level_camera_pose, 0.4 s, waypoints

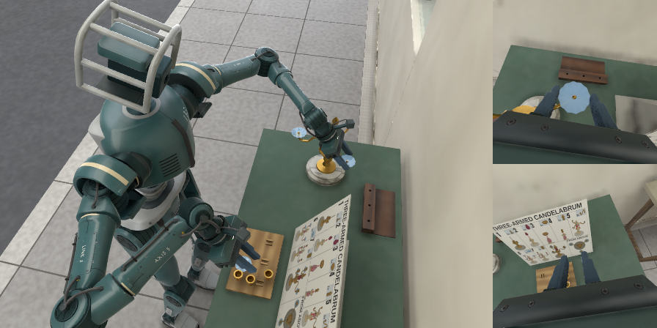R 1 880 446, 58 80 -14, -26 2 -96, 25. L 337 1050 922, 60 78 -17, -32 3 -95, 57. Base. Camera 1254, -1 76 65, 100 2 0
R500720362558580486474502404025 L584762480560578483468503405057 B500500500

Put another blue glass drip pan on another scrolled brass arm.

L584763481560578483468503405048
